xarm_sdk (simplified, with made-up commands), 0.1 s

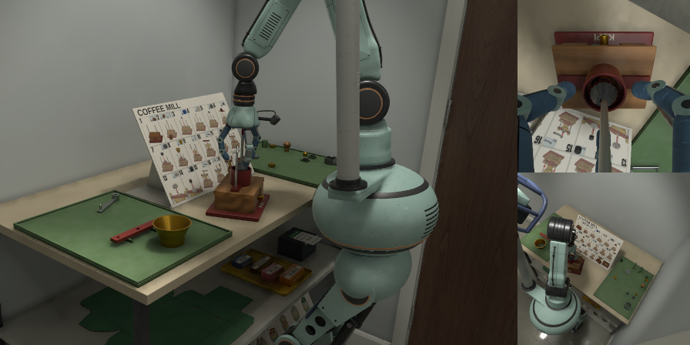R 259 155 151, 0 0 -100, 11 99 0, 69, tips 0 -43 146, 37 21 146, -37 21 146. Base. Camera -533 1267 563, 52 -79 -32, -82 -56 6
arm.set_servo_cartesian([259.1, 154.8, 151.4, 180.0, -0.3, 173.9])
arm.set_gripper_position(413)
arm.move_thumb(0.0, -42.6, 146.2)
arm.move_index(36.7, 21.2, 146.4)
arm.move_middle(-36.9, 21.0, 146.4)
base.move(0.0, 0.0, 0.0)

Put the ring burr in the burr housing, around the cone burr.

arm.set_servo_cartesian([259.1, 154.8, 178.2, 180.0, -0.2, 174.0])
arm.set_gripper_position(417)
arm.move_thumb(0.0, -42.5, 146.2)
arm.move_index(36.9, 21.3, 146.5)
arm.move_middle(-37.5, 21.1, 146.4)
base.move(-0.1, 0.3, 0.0)
